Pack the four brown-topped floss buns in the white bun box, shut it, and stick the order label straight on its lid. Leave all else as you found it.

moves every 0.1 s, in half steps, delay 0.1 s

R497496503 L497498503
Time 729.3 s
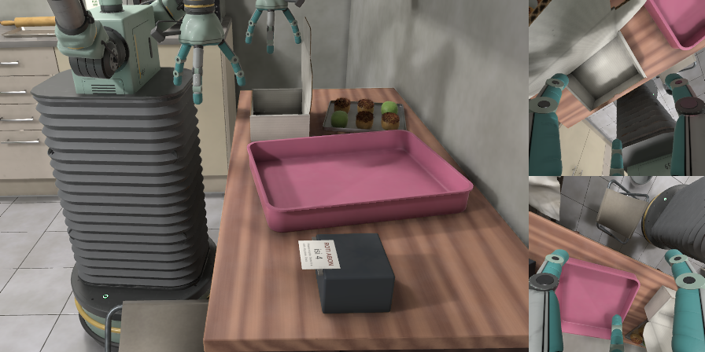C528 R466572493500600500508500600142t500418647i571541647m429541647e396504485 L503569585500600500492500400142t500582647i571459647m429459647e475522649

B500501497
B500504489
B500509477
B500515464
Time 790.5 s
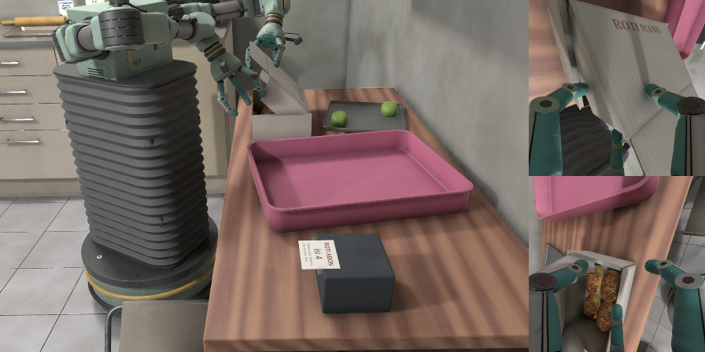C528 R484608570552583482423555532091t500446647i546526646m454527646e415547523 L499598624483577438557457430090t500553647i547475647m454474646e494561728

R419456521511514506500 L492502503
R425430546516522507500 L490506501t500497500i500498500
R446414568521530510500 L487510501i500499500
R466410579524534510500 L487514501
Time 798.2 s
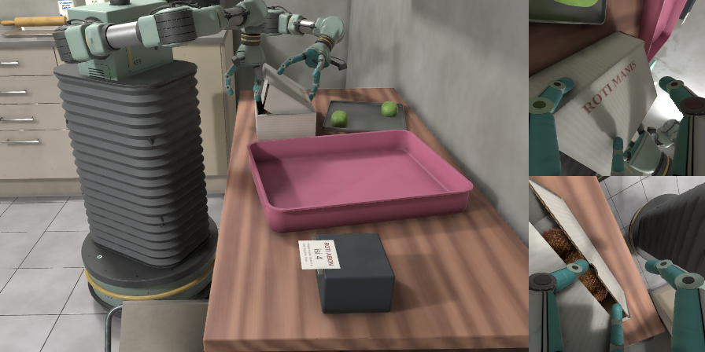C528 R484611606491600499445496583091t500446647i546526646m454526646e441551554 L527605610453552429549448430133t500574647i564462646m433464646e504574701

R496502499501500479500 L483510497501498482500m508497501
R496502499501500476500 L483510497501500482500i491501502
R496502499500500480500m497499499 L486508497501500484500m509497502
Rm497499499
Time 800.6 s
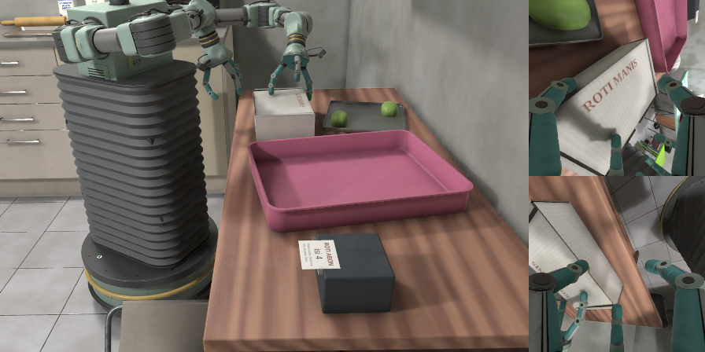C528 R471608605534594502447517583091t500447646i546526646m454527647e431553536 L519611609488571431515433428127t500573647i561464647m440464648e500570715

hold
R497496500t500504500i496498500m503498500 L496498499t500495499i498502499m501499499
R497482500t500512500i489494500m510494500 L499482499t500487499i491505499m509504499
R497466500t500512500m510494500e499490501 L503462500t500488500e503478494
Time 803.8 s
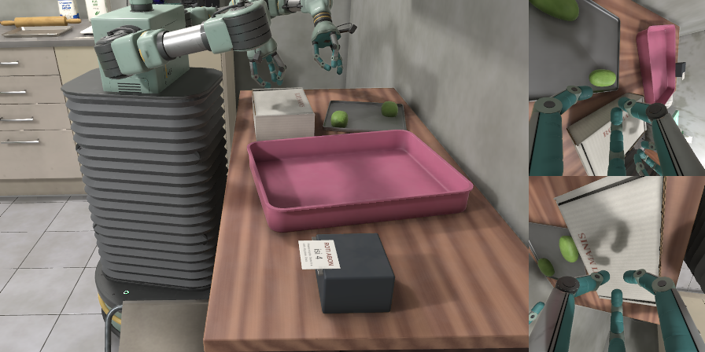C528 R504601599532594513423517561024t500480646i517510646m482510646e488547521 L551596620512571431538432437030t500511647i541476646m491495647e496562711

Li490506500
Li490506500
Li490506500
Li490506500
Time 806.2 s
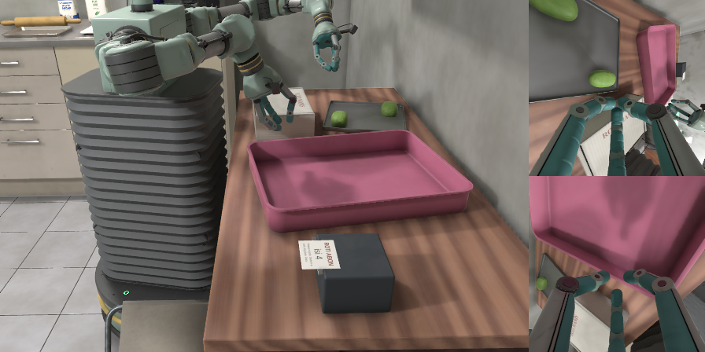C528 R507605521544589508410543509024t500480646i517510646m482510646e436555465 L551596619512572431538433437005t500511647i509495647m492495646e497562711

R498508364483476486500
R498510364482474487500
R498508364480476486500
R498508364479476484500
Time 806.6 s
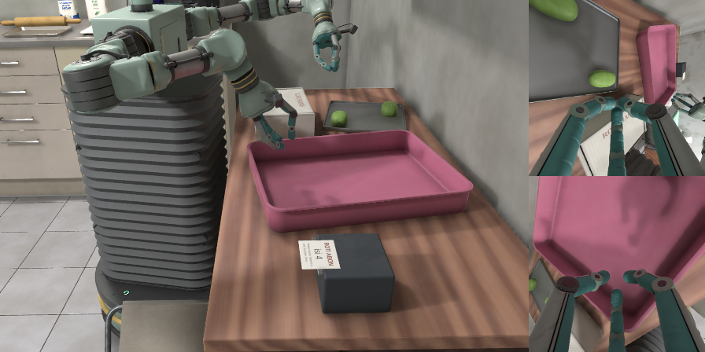C528 R507607500549587507414550493024t500480646i517510646m482510646e418561460 L551596619512572431538433436005t500511647i509495647m492495646e497562711

R495508364479476484500
R495506364477476486500
R493508366477476486500
R493506366477478486500
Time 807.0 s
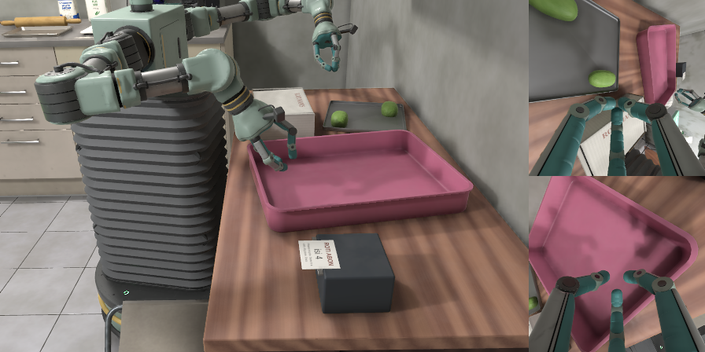C528 R507609473557582504421555472024t500480646i517510646m482510646e405565458 L551596619512572431538433436005t500511647i509495647m492495646e497562711

R492508364476478484500
R492506364476478484500
R491506366473478484500
R491506366473480484500
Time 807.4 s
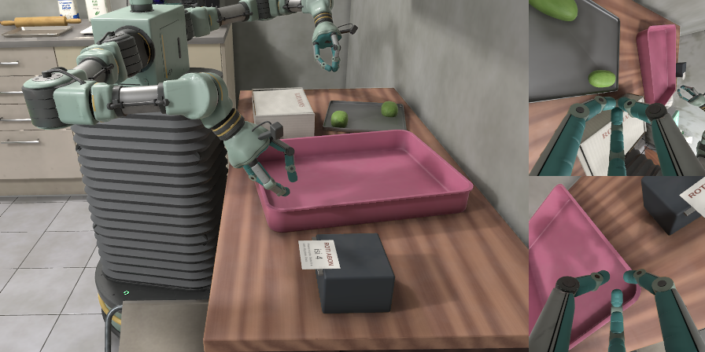C528 R506610449563577501431557455024t500480646i517510646m482510646e399568458 L551596619512572431538433436005t500511647i509495647m492495646e497562711

R489506367472482483500
R488508366470482482500
R486508367469484483500
R488510368466484483500e540502497
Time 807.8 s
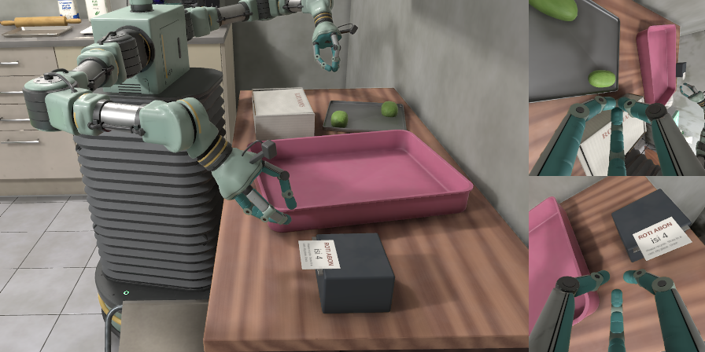C528 R505612425571570497443555438024t500480646i517510646m482510646e399569458 L551596618512572431538433436005t500511647i509495647m492495646e497562711

R493514374466488486500e555504499
R500518387466492486500e565510500
R510518414470492487500e568514503
R519514442475492486500e561518507
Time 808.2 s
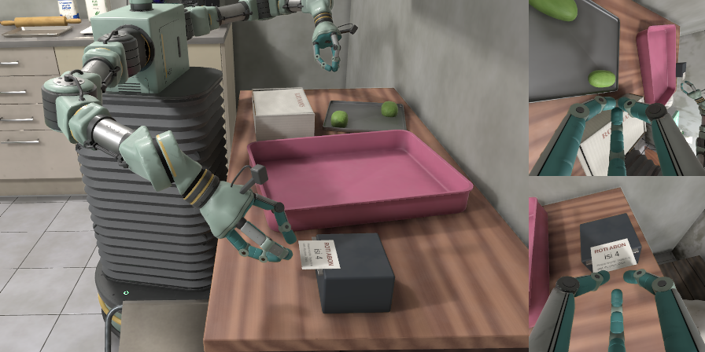C528 R504615403577562489452546425024t500480646i517510646m482510646e406569458 L551596618512572431538433436005t500511647i509495647m492495646e497562711

R517506472483494491500e547516504
hold
hold
hold
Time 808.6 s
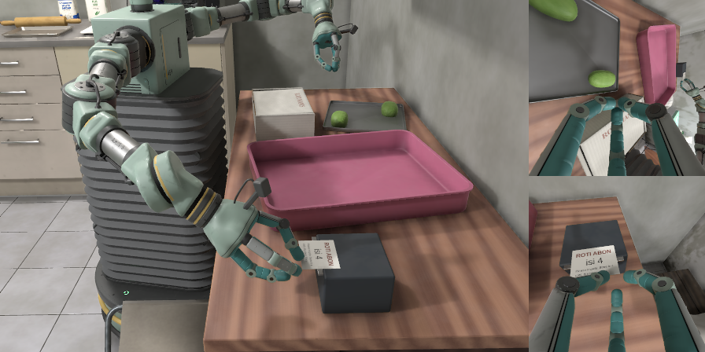C528 R507617397580558486457541420024t500480646i517510646m482510646e414572459 L551596618512572431538433436005t500511647i509495647m492495646e497562711

hold
hold
hold
R499494504 L499498504
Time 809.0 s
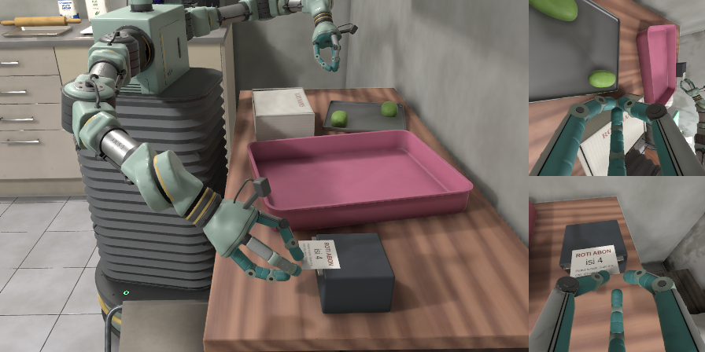C528 R507617397580558486457541420024t500480646i517510646m482510646e414572459 L551596619512572431538433436005t500511647i509495647m492495646e497562711

R501492507
L497498506
R500492506 L499498504
hold
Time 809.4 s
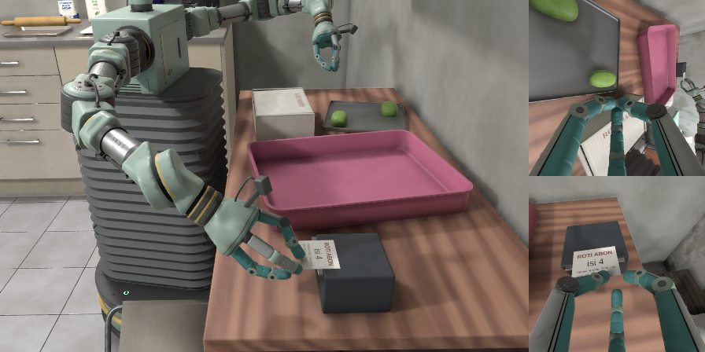C528 R507617398580558486457541420024t500480646i517510646m482510646e414572459 L551596619512572431538433436005t500511647i509495647m492495646e497562711

hold
hold
R508496506
R521494507
R531494509
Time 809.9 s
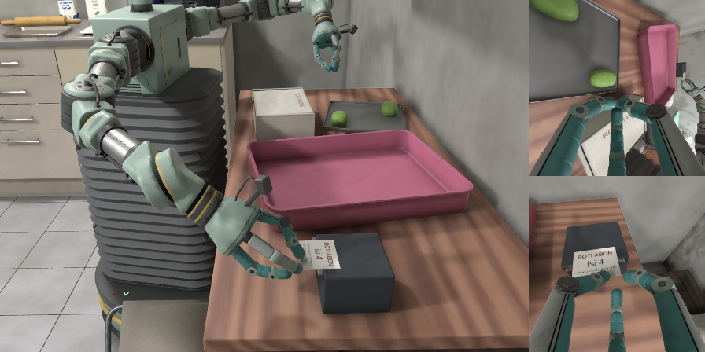C528 R507616398580558486457541420024t500480646i517510646m482510646e414572459 L551596619512572431538433436005t500511647i509495647m492495646e497562711

R533494507
hold
R510494504
hold
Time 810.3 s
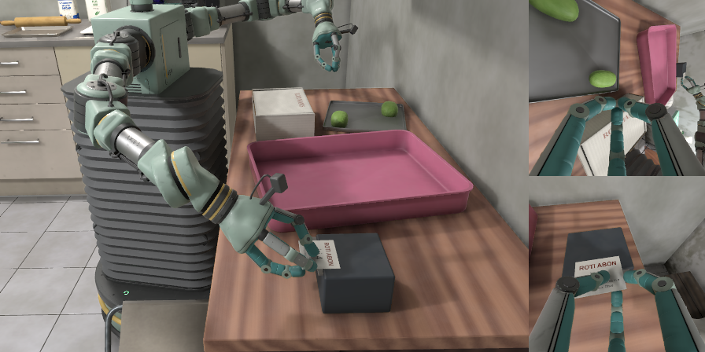C528 R513616398580558486457541420024t500480646i517510646m482510646e419572460 L551596619512572431538433436005t500511647i509495647m492495646e497562711

hold
hold
Rt500504500i497498500m503498500
Rt500505500i496498500
Ri496498500m503498500
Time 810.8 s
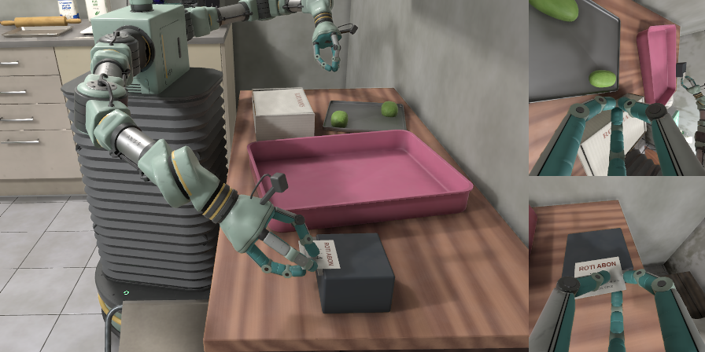C528 R513616398580558486457541420022t500481647i516509647m483510646e419572460 L551596619512572431538433436005t500511647i509495647m492495646e497562711

R497496503t500505500i496498500m504498500
Rt500505500i496498500
Rt500505500i496497500m504498500
Rt500505500i496497500m504498500
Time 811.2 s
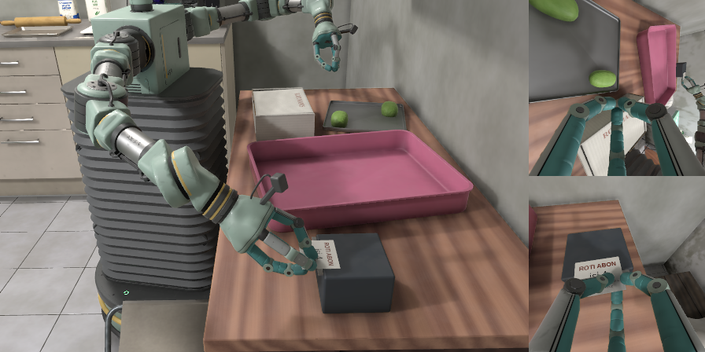C528 R513616398580558486457541420011t500487647i511507647m487508646e419572460 L551596619512572431538433436005t500511647i509495647m492495646e497562711

Rt500505500i496497500m504498500
Rt500506499i500500499m504498500
Rt500506499i500500499m504497500
Rm504497500
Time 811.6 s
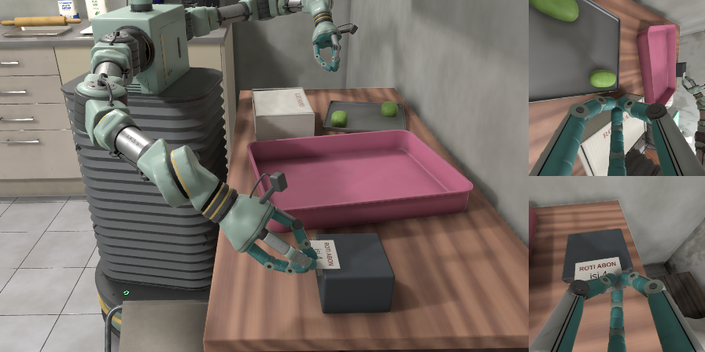C528 R513616398581558486457541420005t500491647i510506647m490506647e419572460 L551596619512572431538433436005t500511647i509495647m492495646e497562711

Rt500503499i499500500m501499500
Rt500512493i486492492m513492491
Rt500522485i474485481m525485479
Rt500529479i468483472m532481470
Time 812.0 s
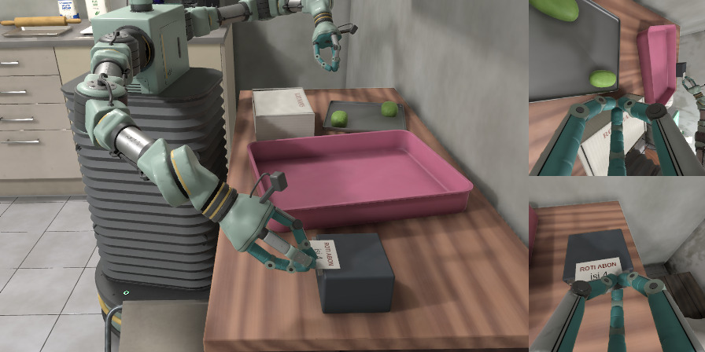C528 R513616399581557486457541420000t500493647i508503645m493505646e419572460 L551596619512572431538433436005t500511647i509495647m492495646e497562711

Rt500527480
R494498500t500526481i471485474m529481473
R494496500
R496492501
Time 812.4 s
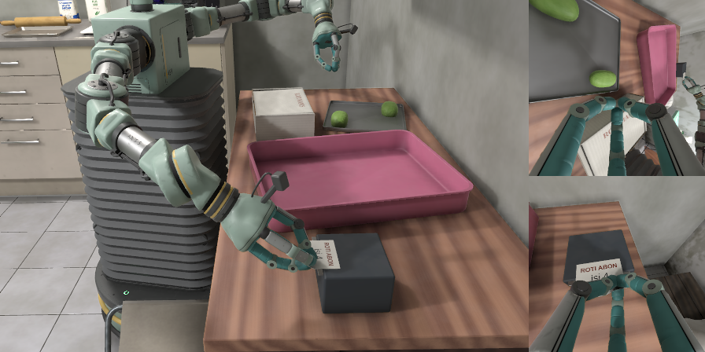C528 R514615399581557486457541420000t500494646i506502644m495505645e420572460 L551596619512572431538433436005t500511647i509495647m492495646e497562711

R499486501
R500482503
R503478503
R506474503
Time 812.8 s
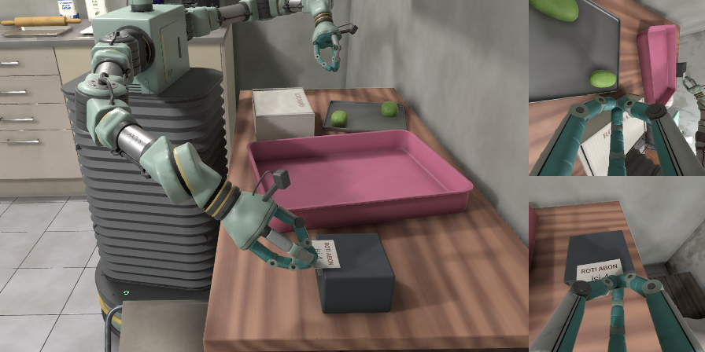C528 R514615399580558486457541420000t500494646i506502644m495504645e420571460 L551596619512572431538433436005t500511647i509495647m492495646e497562711

R507470504
R510468504
R511468506500502497500
R511466506m528481473
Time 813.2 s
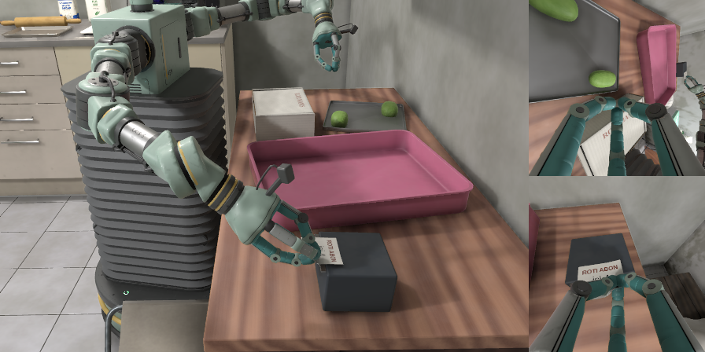C528 R515612399580559486457540420000t500495646i506502644m495505645e421570460 L551596619512572431538433436005t500511647i509495647m492495646e496562711

R511460506
R513458504
R513454504
R510452504
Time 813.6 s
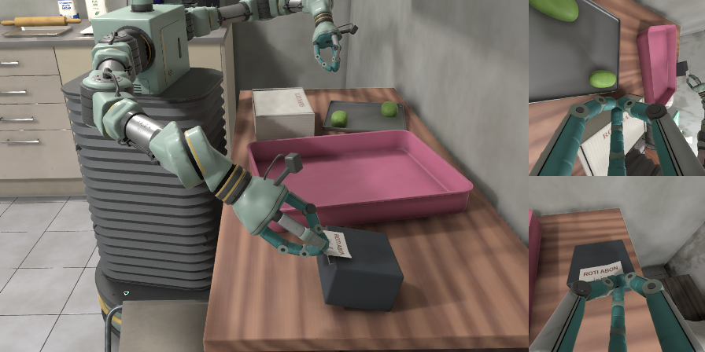C528 R519608399580558486456541420000t500495646i507501644m495505645e423569460 L551596619512572431538433436005t500511647i509495647m492495646e496562712

R503444503
R496440501
R490448501
R487462501m529480472
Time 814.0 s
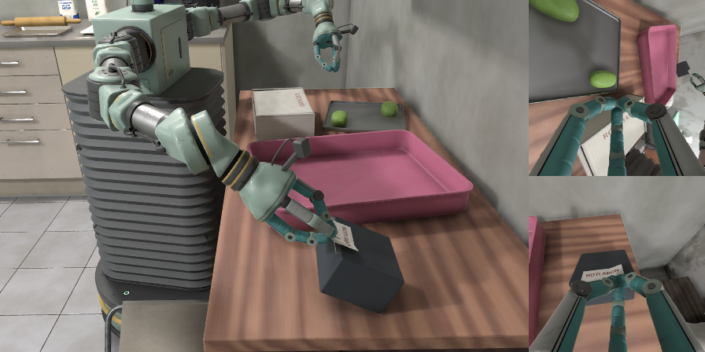C528 R521603399580558486457541420000t500495645i507502644m495506645e426566461 L552596619512572431538433436005t500511647i509495647m492495646e496562712

R490476504
hold
hold
hold
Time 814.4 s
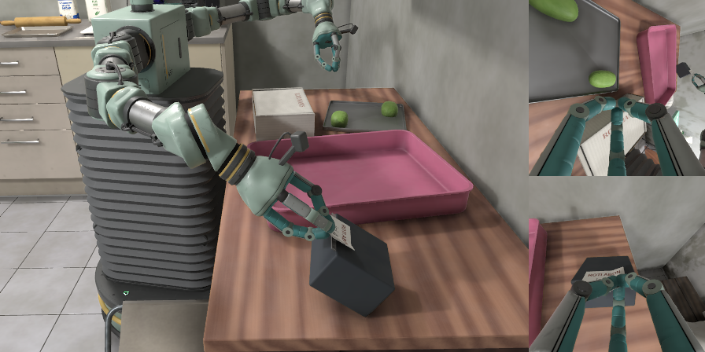C528 R520600399580558486456541420000t500495645i506502644m495507646e425565461 L551596619512572431538433436005t500511647i509495647m492495646e496562712

R482490507500500494500
R470498507499500490500
R458508508499500490500
R455512508499502490500
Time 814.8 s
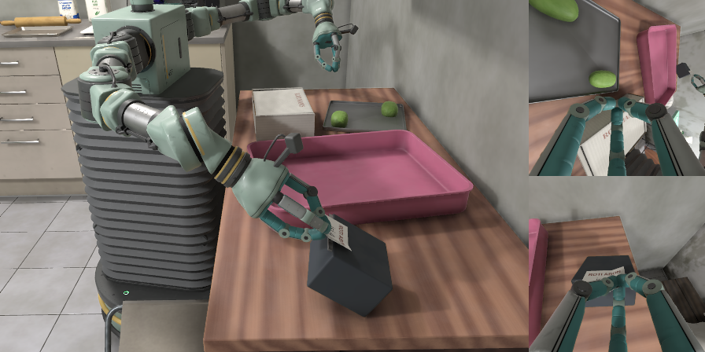C528 R518601399582556486458542420000t500495645i507502644m496506645e422566460 L551596619512572431538433436005t500511647i509495647m492495646e496562712

R458526511499504493500m527481474
R466538511500504494500t500523484i473487477m524482477 L500500500
R470538513500508497500t500518488i479490484m519485484
R470532515500512500500
